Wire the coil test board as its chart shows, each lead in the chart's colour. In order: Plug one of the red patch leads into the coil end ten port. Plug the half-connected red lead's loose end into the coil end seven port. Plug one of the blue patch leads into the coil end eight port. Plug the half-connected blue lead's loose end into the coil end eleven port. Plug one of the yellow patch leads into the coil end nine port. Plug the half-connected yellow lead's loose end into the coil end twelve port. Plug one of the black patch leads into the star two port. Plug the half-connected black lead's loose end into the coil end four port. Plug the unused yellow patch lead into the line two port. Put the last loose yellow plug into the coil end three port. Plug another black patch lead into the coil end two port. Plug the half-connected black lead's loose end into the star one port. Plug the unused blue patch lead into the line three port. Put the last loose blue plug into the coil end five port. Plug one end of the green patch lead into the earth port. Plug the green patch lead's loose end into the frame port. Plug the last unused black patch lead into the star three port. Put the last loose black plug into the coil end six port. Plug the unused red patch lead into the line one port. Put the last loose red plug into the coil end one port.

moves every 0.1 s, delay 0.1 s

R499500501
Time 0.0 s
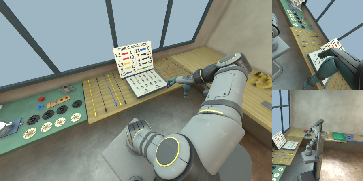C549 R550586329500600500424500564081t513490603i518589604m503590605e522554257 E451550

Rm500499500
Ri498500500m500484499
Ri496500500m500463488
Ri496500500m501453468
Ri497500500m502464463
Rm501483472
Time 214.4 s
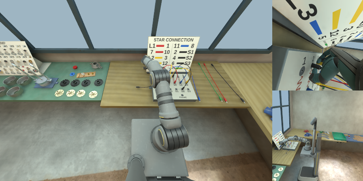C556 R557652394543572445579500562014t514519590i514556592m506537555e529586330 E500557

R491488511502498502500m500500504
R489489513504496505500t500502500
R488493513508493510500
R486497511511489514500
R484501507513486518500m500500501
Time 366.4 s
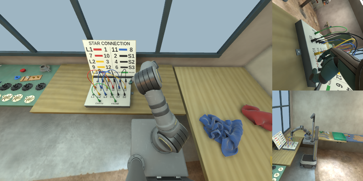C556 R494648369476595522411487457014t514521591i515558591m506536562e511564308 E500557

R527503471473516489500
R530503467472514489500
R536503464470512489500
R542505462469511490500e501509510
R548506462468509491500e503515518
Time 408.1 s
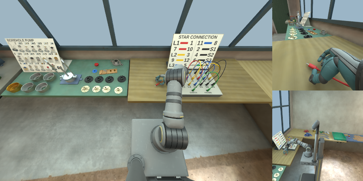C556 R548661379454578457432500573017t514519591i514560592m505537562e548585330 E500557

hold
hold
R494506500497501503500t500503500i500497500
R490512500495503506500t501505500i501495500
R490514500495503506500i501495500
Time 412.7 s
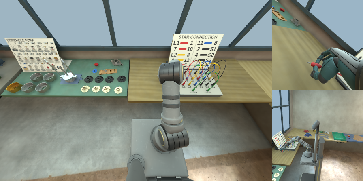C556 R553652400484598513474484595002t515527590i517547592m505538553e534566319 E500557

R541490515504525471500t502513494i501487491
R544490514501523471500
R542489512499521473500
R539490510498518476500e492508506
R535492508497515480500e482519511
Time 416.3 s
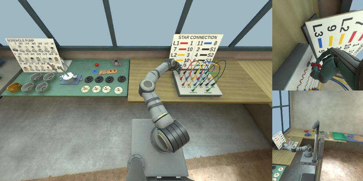C556 R599650405565572474538499593002t516527591i517547592m505538552e515608330 E500557

R500504499t503519489i503482485
R500507498t503520489i504481485
R500511500
R501513501499500501500t504520489
R500511501t502520488
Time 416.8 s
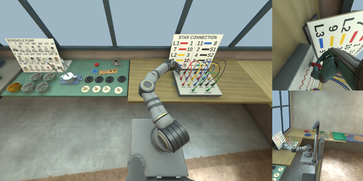C556 R599652405565572474537499593001t515528590i515547592m505538553e514609330 E500557

R498509499
R498509497
R500509495
R503509496
R504509498
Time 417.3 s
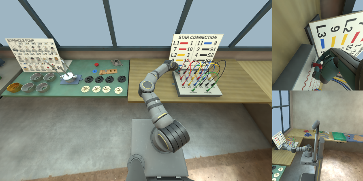C556 R599653405565572475537499593001t511529589i515548593m505538553e514610329 E500557

hold
R501509499
hold
hold
hold
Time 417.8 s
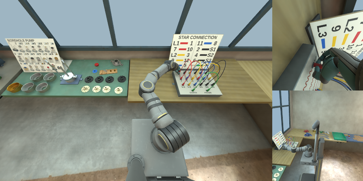C556 R599654405565572474537500593001t511529589i515548592m505538553e515610330 E500557

hold
R501507500t506520488i505478483
R501508501t506521487i505477482
R499509500
R498510499t507522486i506477481
R498511497
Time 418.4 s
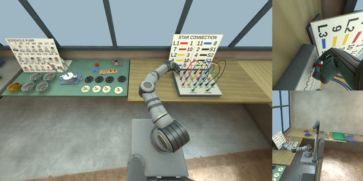C556 R599654406565572474537499593001t511530589i515548593m505538553e515611330 E500557

R499511495
R502512495499500501500
R504513497
R503513498
R501514499
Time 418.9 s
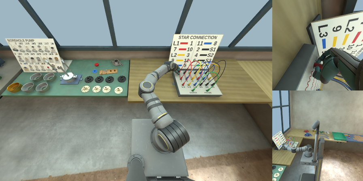C556 R599654405565572475537498593000t511530589i515548593m505538553e514611330 E500557

hold
hold
hold
R501507499
R501502499
R501499499
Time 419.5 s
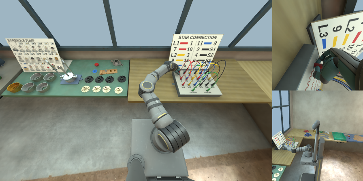C556 R599654405565572475537499593000t511530589i515548593m505538553e514611330 E500557

R501498498
hold
hold
hold
R500499499t503512494i503486492
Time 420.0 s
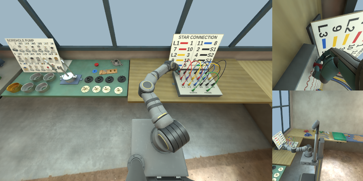C556 R599654404565572474537500593000t512530590i515548593m505538553e514610329 E500557

R500498499t499500500i500499500
R499498499t500499500i500501500
R500498499t500498500i500502500
R500498500t500498499i500502499
R499497500t500497500i500502499
R498497501t500492501i499508498m500499503
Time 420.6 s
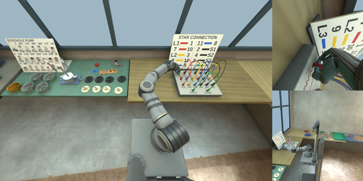C556 R599653405564572474537500593004t512528589i515551593m505538553e514610329 E500557

R496495501t501494501m500499506
R494493503t502496501i499505499m500499506
R491489504i500501500m500500505
R487486505501498499500m500500504
R484483505501495498500
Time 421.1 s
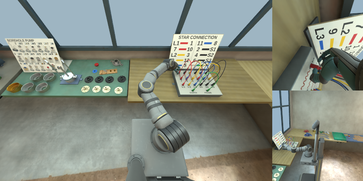C556 R596650406564572474537500593013t513522591i514558592m505536560e513609329 E500557

R480481504503491498500
R477480503504487498500
R473482501504484499500e477467484
R470485499504483501500
R466487497503482507500
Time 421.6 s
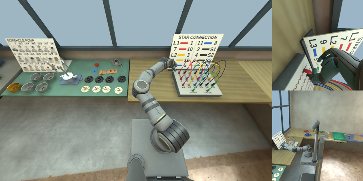C556 R586642407569571489521495598013t514521591i514558592m505536562e505602324 E500557

R462487495501482511500
R459483491498481516500
R457480487496480518500
R460476482495479519500
R464474478494479517500e531444466
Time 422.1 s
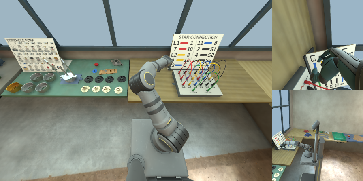C556 R568636404555583506494497600013t514521591i514558592m505536562e506574314 E500557

R472476478495482514500
R480481480495485511500
R489488485497490508500
R495493491498494505500
R498497495499497502500
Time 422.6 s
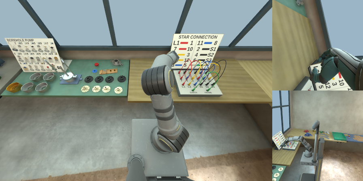C556 R557627396537592512471500596013t514521591i514558592m505536562e517556302 E500557

hold
hold
hold
hold
hold
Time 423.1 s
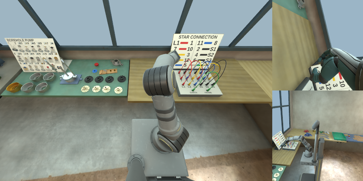C556 R557627395536593512469500595013t514521591i514558592m505536562e518555300 E500557

hold
hold
hold
hold
hold
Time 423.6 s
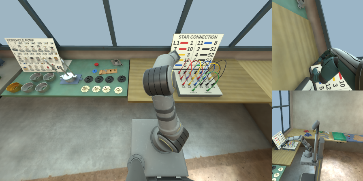C556 R557627395536593512469500595013t514521591i514558592m505536562e518555300 E500557

done
